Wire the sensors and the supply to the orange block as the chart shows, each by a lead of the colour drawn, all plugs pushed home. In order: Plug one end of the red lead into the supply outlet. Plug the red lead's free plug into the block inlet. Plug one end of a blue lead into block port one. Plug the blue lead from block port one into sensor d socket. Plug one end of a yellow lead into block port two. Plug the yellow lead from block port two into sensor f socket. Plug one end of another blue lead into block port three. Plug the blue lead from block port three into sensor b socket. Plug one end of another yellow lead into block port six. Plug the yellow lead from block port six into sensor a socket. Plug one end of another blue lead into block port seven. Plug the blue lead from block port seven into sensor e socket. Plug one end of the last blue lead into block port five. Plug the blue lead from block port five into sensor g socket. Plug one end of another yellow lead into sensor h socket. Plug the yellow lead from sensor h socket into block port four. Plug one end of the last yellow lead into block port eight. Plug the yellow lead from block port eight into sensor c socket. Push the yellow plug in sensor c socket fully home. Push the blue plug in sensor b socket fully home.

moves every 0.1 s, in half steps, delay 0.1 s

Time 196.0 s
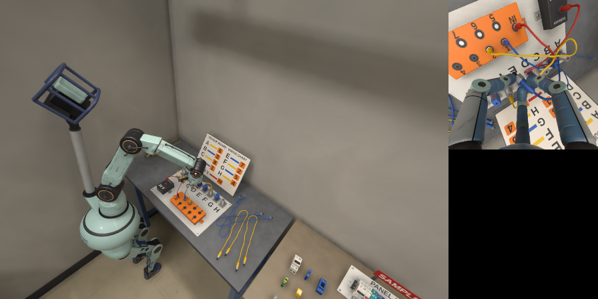C539 R476750464490591541518461590017t500478647i513508647m488504646e404655448

R507536432525550476500
R503540442521550475500
R501542449517550473500
R498544457516548470500
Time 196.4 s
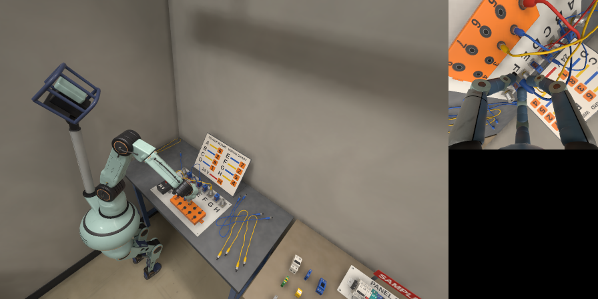C539 R478758451525581554540441570017t500477647i513507647m488504646e400653442

R496544465511544474500
R497548475505528485500
R499550486
R501540494
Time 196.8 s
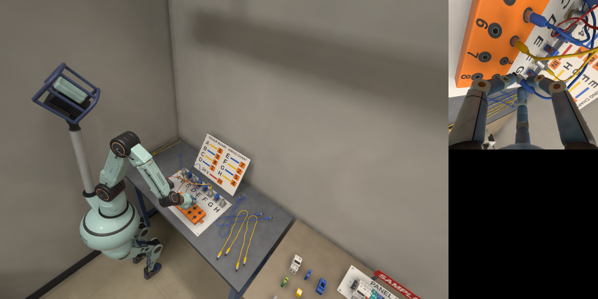C539 R478769445545573551546432557017t500478647i513507647m488504646e402654439

R500526498
R500514500
R500504502
hold
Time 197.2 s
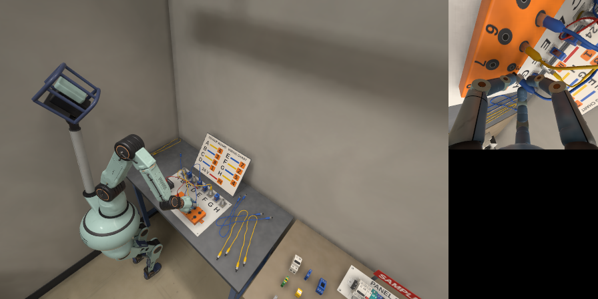C539 R478772444545573551546432558017t500478647i513507647m488504646e405656438

hold
hold
hold
hold
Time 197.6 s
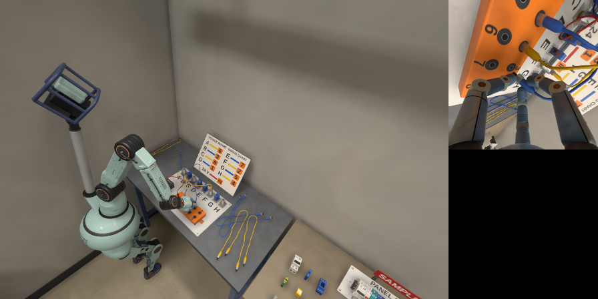C539 R478772444545574550546432558017t500478647i513507647m488504646e405656438

hold
hold
hold
R496502499509500494500
R494504497517500485500
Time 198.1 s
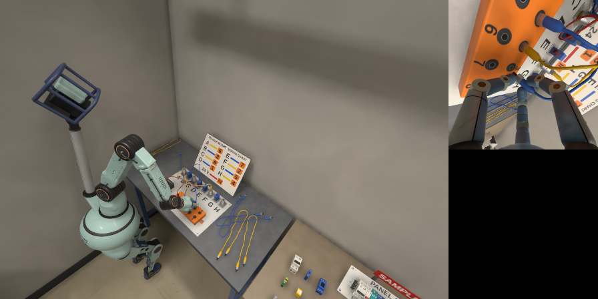C539 R478772445547571553544430556017t500478647i513507647m488504646e406656437

R495506495520500481500
R494506497519500483500
R495506495521502484500
R494504497519500483500
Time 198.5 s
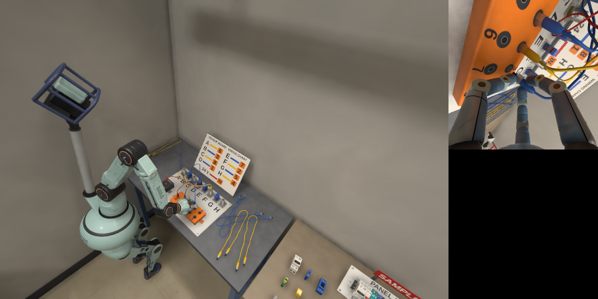C539 R477773444555556562535417544017t500477647i513507647m488505646e412661430

R496502497512500488500
hold
hold
hold
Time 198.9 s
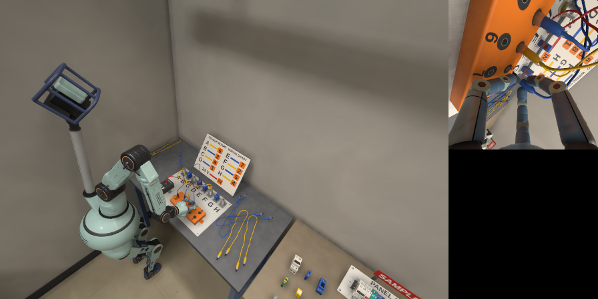C539 R476773444558550565530413539017t500477647i513507647m488505646e414663428

hold
hold
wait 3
R498508498502500500500
R496514497504500499500
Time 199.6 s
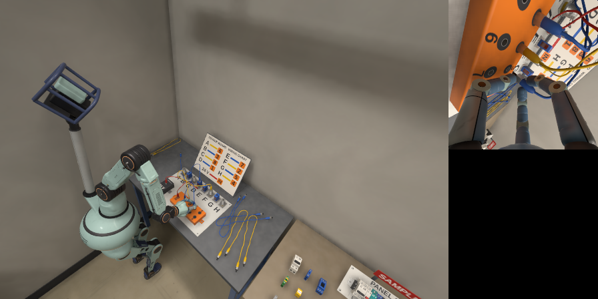C539 R476773444558550565530413539017t500478647i513507647m488505646e415663427

R498514498
R500512500
R504508503
R506506501
